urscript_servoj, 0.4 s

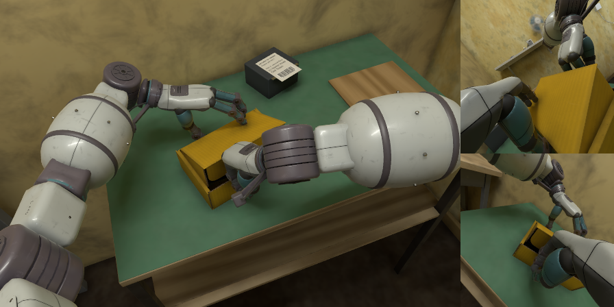R joints 85 28 -87 113 33 -75 68, 626 93 63, 1 0 -100, 93 36 1, 0, tips 21 51 153, 31 65 154, 6 63 152. L joints 79 31 -60 56 125 -77 -88, 807 113 86, -5 -45 -89, 12 89 -45, 95, tips 22 -1 153, 30 -116 155, 6 -116 155. Torso joints 510. Base. Camera 197 147 710, 64 -5 -77, -20 -97 -10
servoj([1.4767, 0.4905, -1.5099, 1.9769, 0.5788, -1.3091, 1.1817]) # right
rq_move(255) # right
set_thumb([0.021, 0.051, 0.153]) # right
set_index([0.031, 0.065, 0.154]) # right
set_middle([0.006, 0.063, 0.152]) # right
servoj([1.3817, 0.5331, -1.0405, 0.9779, 2.1854, -1.3516, -1.5351]) # left
rq_move(51) # left
set_thumb([0.022, -0.001, 0.153]) # left
set_index([0.030, -0.116, 0.155]) # left
set_middle([0.006, -0.116, 0.155]) # left
set_torso([0.510])
set_base([0.000, 0.000, 0.0000])

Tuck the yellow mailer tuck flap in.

servoj([1.5010, 0.4699, -1.5093, 1.9223, 0.7529, -1.3406, 1.1220]) # right
set_thumb([0.021, 0.054, 0.151]) # right
set_index([0.030, 0.063, 0.154]) # right
set_middle([0.006, 0.067, 0.154]) # right
servoj([1.4251, 0.5449, -1.1135, 1.0463, 2.0875, -1.3016, -1.4375]) # left
rq_move(82) # left
set_thumb([0.028, -0.007, 0.154]) # left
set_index([0.029, -0.116, 0.155]) # left
set_base([0.000, 0.000, -0.0003])
